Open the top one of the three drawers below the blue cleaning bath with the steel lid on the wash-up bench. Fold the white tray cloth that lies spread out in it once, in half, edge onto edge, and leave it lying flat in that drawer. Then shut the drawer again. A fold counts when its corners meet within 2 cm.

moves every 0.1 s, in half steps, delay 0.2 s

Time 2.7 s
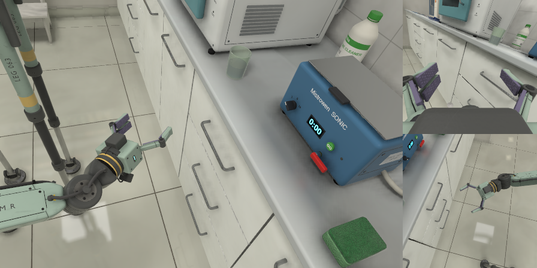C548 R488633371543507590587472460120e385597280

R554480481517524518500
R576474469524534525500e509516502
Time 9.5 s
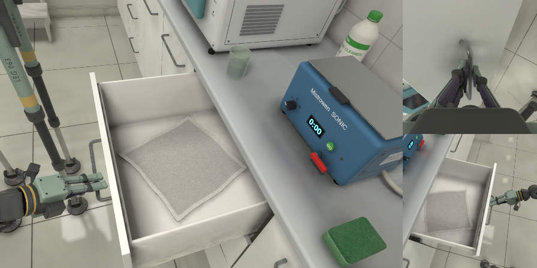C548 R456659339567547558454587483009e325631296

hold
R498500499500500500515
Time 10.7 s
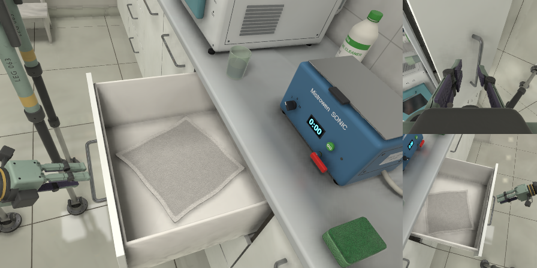C548 R450640336558565549439575473034e325604289

R505422524478502529500e571356486
R511432528479502527503e580368498
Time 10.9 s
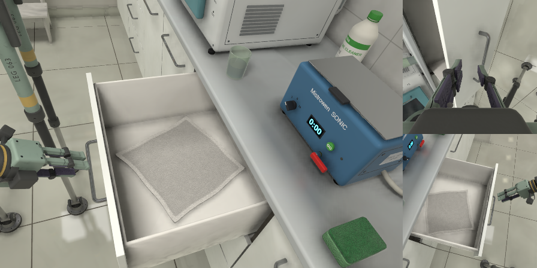C548 R450632338552574543432566468034e331589286

R520450540481502526500e594390501
R531466551481502526505e621422496
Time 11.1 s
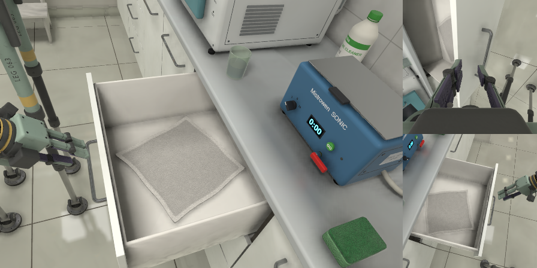C548 R450625341544582537426556464034e339575286

R543490563481502526500e651460489
R553506570479502524503e677488491
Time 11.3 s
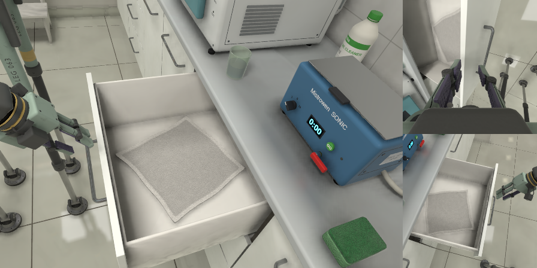C548 R453621346536588530420546461039e351566286

R556516575479502524500e689506505
R557520581480504523503e692518525
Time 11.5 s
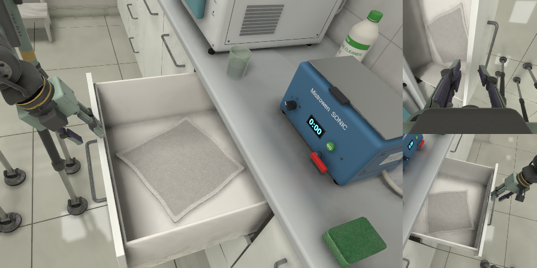C548 R459621353528593523416535458041e369564285

R558522582482504524500e687526544
R560522583481502526504e679520565
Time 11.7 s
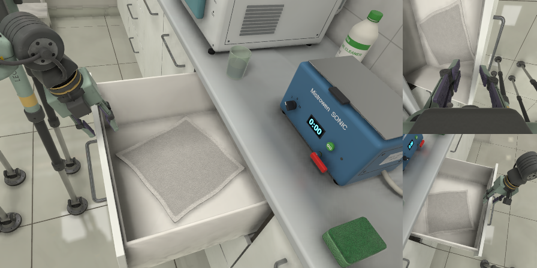C548 R465623361520597516413525457044e389566287

R560522583479502524500e659500588
R554520578482502521500e633502593
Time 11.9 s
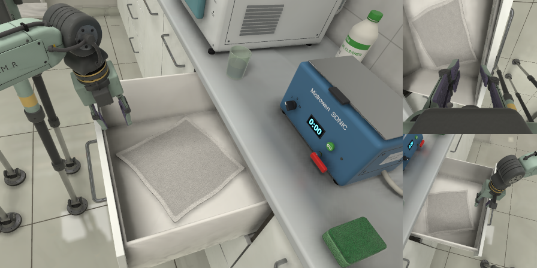C548 R471625369510599509411513457047e408568293

R533512550488500513500e581508562
R513504520
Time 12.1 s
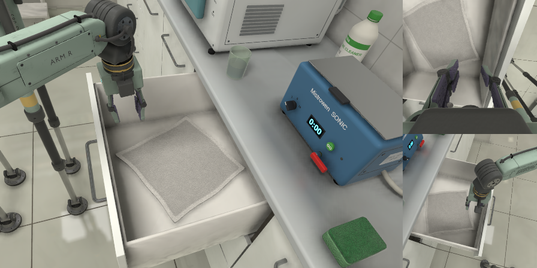C548 R477627377502600502410503457048e422568303

hold
R498500499501500498500
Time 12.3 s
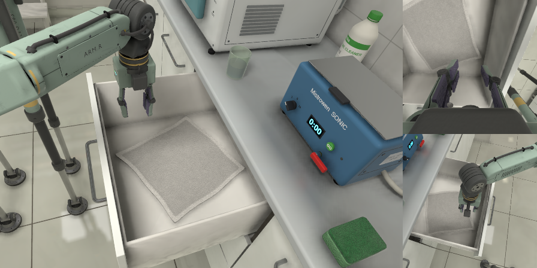C548 R478628380499600499410499457048e427569306

R502504497
R519522472501490498500
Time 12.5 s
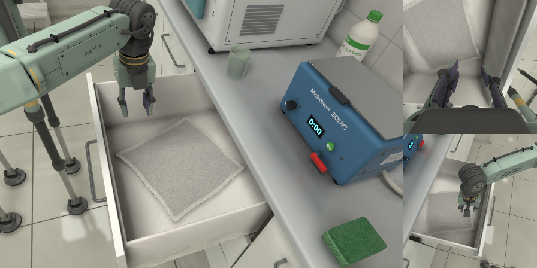C548 R478628380500600500410500457048e427569306

R535542444501482498497
R544556428501476498500
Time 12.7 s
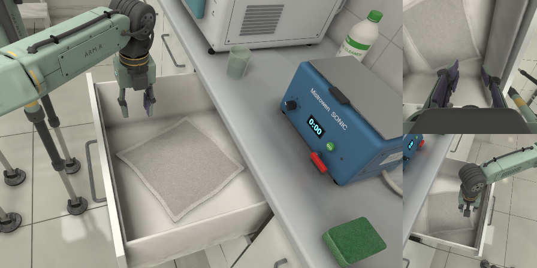C548 R479629378500600500411500455048e426570305

R546556429501476498500e486540475
R547554428501476498500e487538478
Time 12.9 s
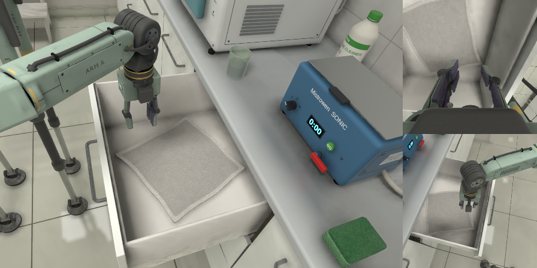C548 R484635371500600501415501448045e425575302

R547554428502476497500e487538480
R545556431501476496500e490542483
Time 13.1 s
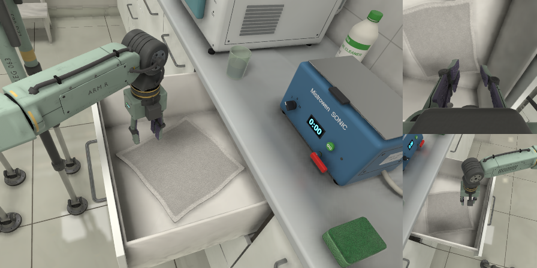C548 R489641363501600501420501440045e424579300

R545556431500478497500e492538487
R545558431500480497500e494534491
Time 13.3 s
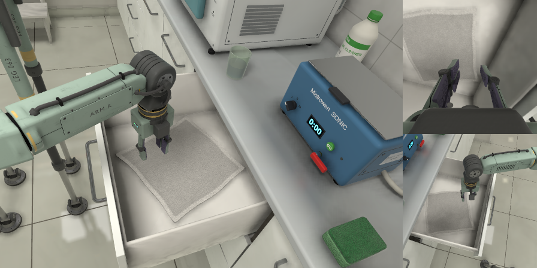C548 R494647356501600502425502434045e423584298

R541562436500486497500
R540566437500492497500
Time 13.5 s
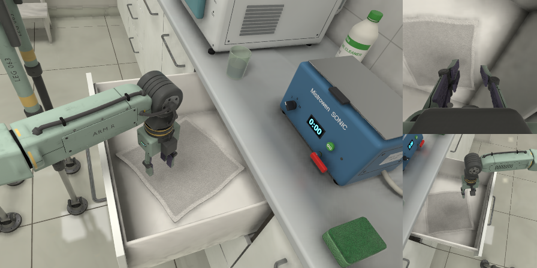C548 R498653349502600503430503428045e422588297

R539568442
R536574442
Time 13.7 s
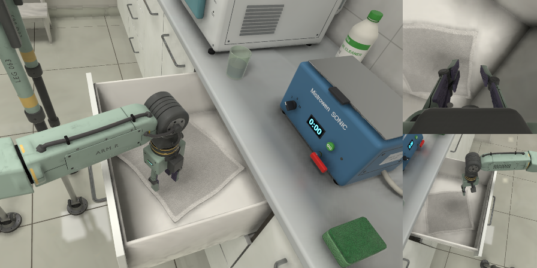C548 R502659343502600503433504426045e422592297

R534568448500500500500e511532506
R521544466e510516507
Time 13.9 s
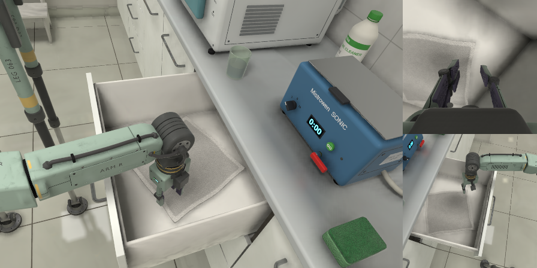C548 R506667336502600503433504426045e423597297

Re503504502
R500500500
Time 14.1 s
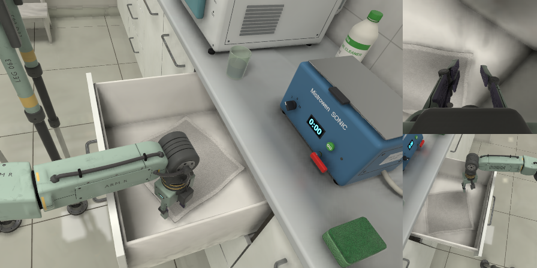C548 R509673332501600503433503426045e424599298

hold
R502504501
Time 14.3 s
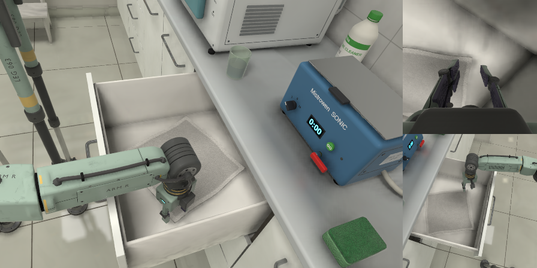C548 R509673332502600503433503426045e424599298

R504526505
R504550508500498500500
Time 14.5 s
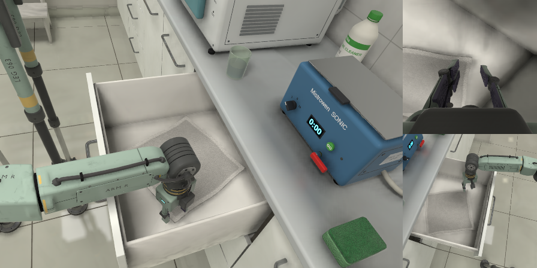C548 R509673332502600503433504426045e424599298

R502552507
R500534503498500499491
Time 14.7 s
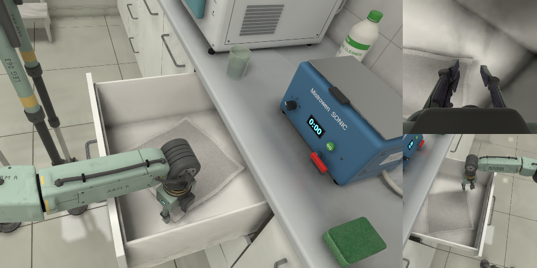C548 R509678333502600503434503425045e425602299

R500516503
R505506506500500500484
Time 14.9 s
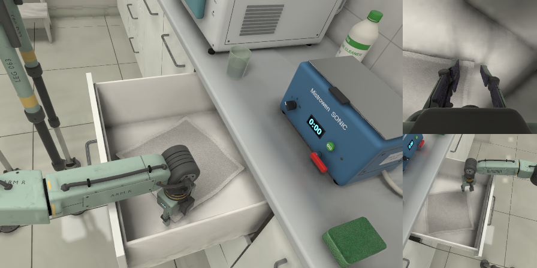C548 R510682333502600503434503425044e425605299

R506502505
R506504505500500500490
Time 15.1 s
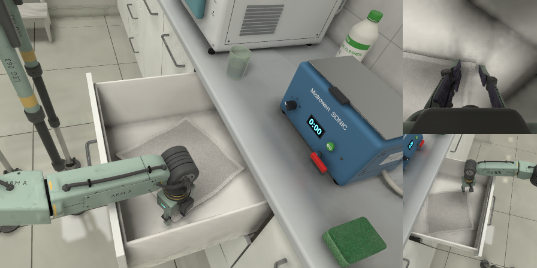C548 R510682334502600503434504425031e426605299

R505504506
R507504508500500500490
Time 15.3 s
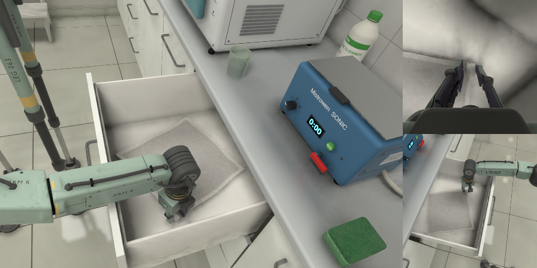C548 R511682334502600503434504425025e426605300

R507504508
R507502508500500500491
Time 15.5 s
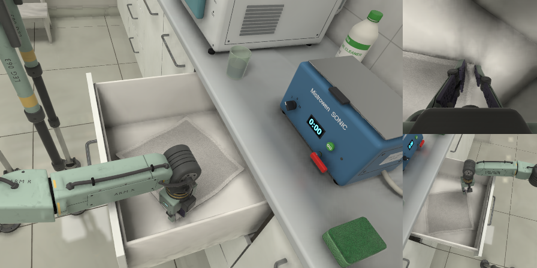C548 R511682335503600503434504425017e427605300

R505502506500500500493
R505504506500500500494
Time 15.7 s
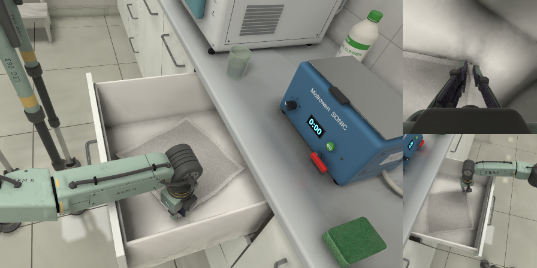C548 R512682336503600503434504425011e428606301

R504502505
hold
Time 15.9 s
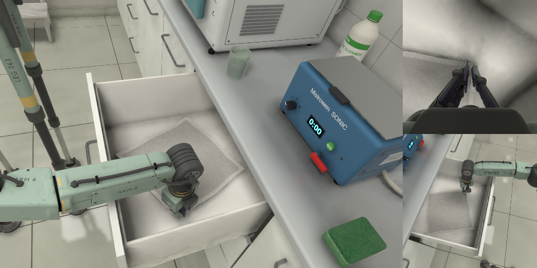C548 R513683336503600503434504425006e428606301

hold
R500502500
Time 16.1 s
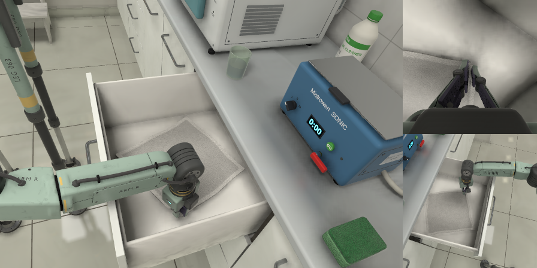C548 R513683337503600503434504425005e429606302

R499500502500496500490e502492501
R497484510497476500500e502484501
R496464522497454500500e503474502
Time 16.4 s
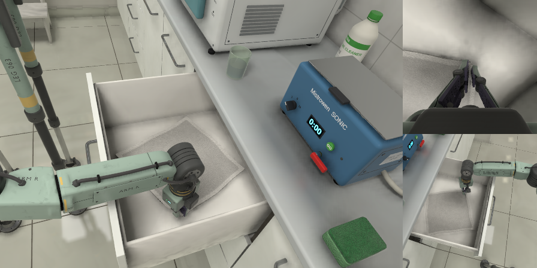C548 R513683337503600503434504425005e429605302

R493446532497442500500e506470502
R489434537497440500500e506462502
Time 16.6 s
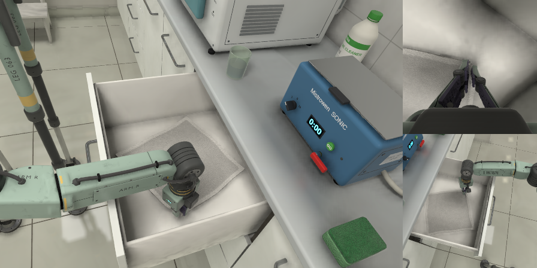C548 R512681338502600502442503418004e429603302

R483432550499442502500
R479424557499440502500
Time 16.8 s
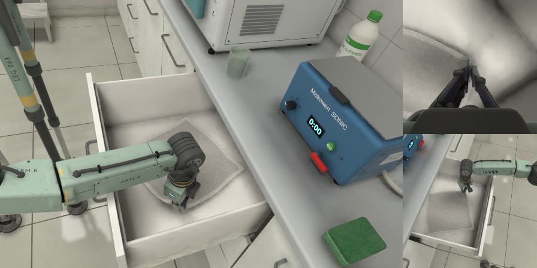C548 R512675341502600501460502408004e430600302

R471434565499440502500e508466509
R467444567499442502500e506464509
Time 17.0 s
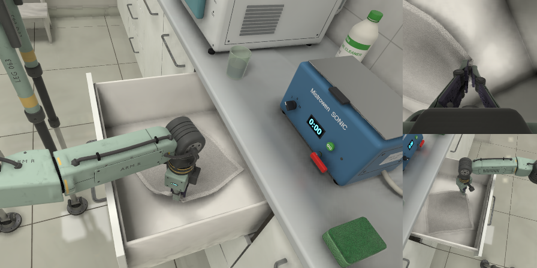C548 R510667347502600501481502402004e430596303

R461458565499442502500
R457472563499440502500
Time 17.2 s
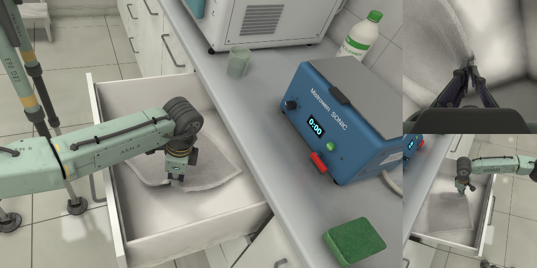C548 R507660354501600501502501400004e431592304

R460480553499440502500
R466490542500446503500e502494501
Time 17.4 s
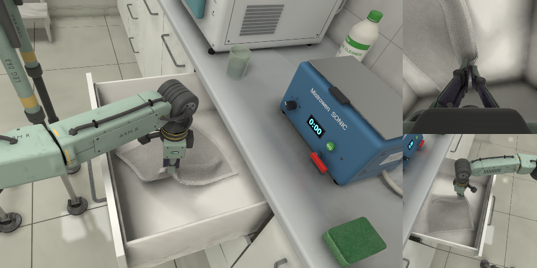C548 R502656361501600500523500403004e431590304

R478496526500466503500
hold
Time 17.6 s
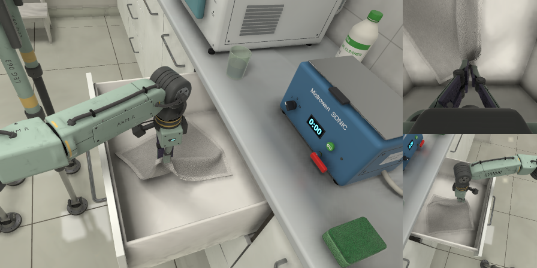C548 R498655366501600500543499410004e431590305

R498502499500498500500
hold
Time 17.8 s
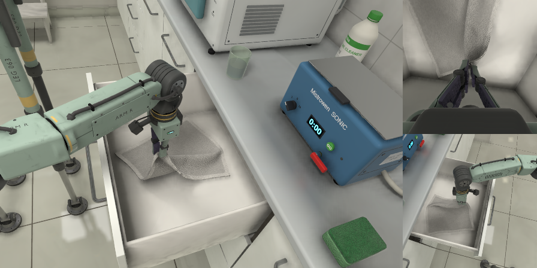C548 R496654368500600500552500414004e432589305

hold
hold
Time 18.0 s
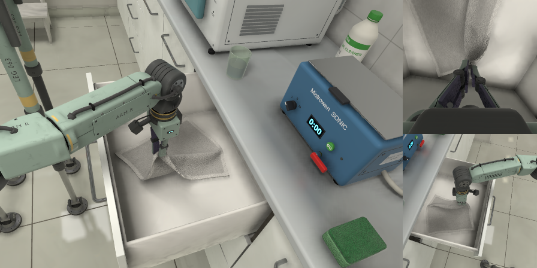C548 R496654368500600500552500415004e431589305

R488502513500476503500
R472506524500454503500
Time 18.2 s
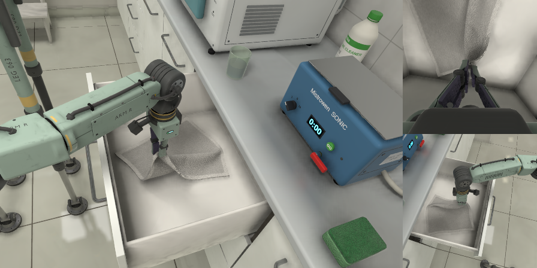C548 R496654368500600500552500415004e431589305

R459510534499442504500
R455514536499442504500e503504502
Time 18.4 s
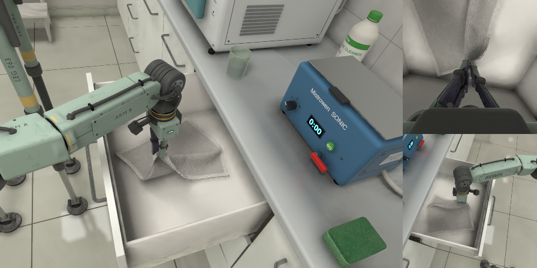C548 R495655369499600500561501421004e432590305

R450522540501440506500e505508504
R447530540501442506500e506514505
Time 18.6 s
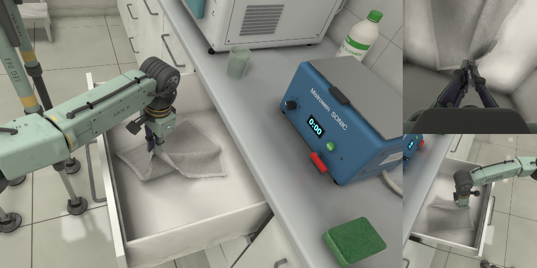C548 R490656373498600499576501435004e432591305

R443540539501442506500e506518505
R443546535502444504500
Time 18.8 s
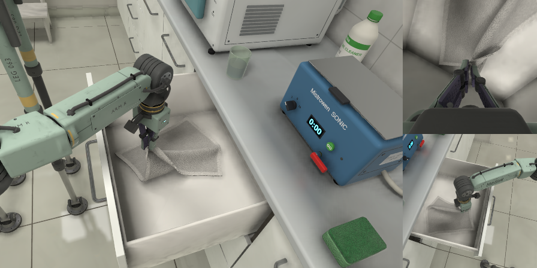C548 R485658377497600499588502452004e433592306

R447550527502444504500
R453554522502444504500
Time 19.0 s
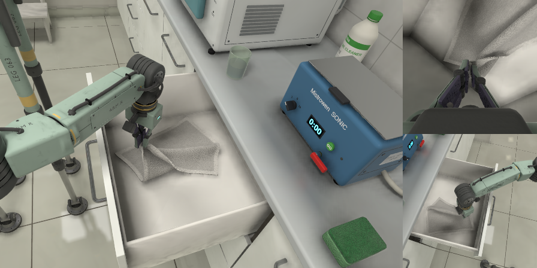C548 R479663381496600498596504471004e433594306

R458554516504442505500
R464552511504442505500e506522502
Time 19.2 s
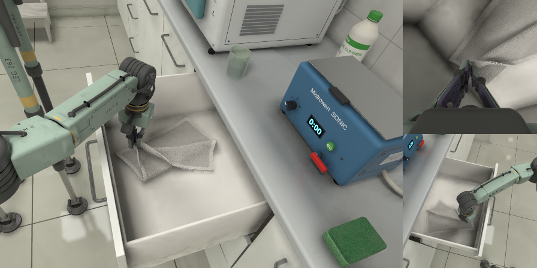C548 R474668383495600498599505491004e434598306

R472546507504442505500
R479538504504446505510
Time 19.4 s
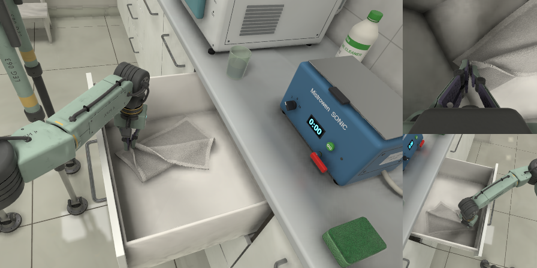C548 R469674385493600498599507512004e434601306

R487522500502466504508
R493506500500486503516
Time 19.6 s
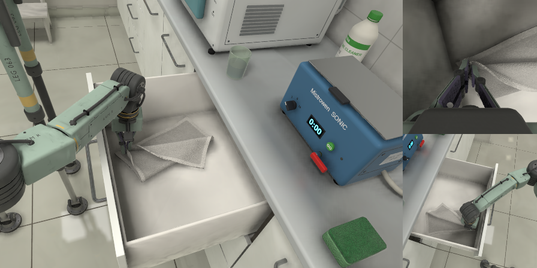C548 R467678386492600497594508532005e434602307

R496498499500498500500
R497496498500500500513
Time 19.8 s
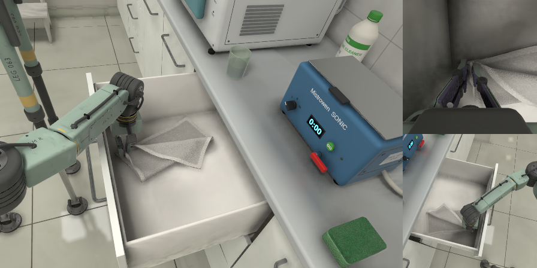C548 R466680386491600497590509542012e434603307

R497494498
R497494498
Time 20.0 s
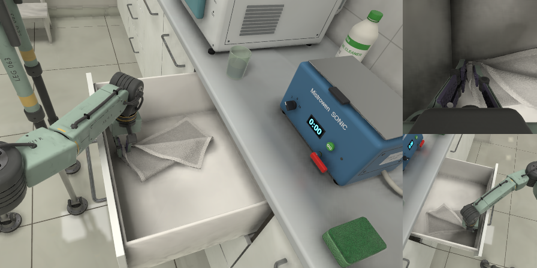C548 R465680386491600497590509542023e434603306

R498496499
hold
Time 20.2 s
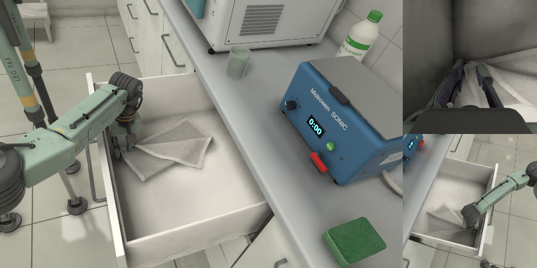C548 R465679385491600497590510542027e433603306

hold
hold
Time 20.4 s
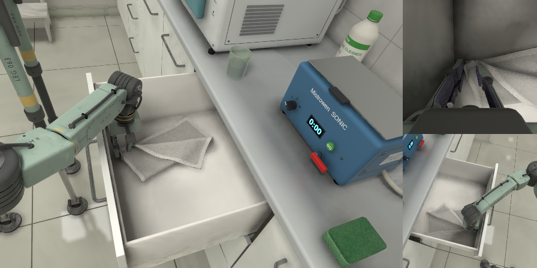C548 R465679385491600497590510542027e433602306

R510482497500524497500
R520466497499548494504
R531458496498560493500e498476496
